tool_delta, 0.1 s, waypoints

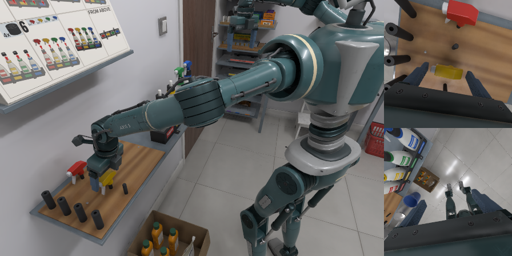R 211 256 995, 0 100 0, 87 0 49, 110. L -278 548 519, -23 97 9, 36 0 93, 90. Base. Camera 611, 0 56 83, 100 -1 0

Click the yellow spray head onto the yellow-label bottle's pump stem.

R500500500 L498499507500500500500 B500500500
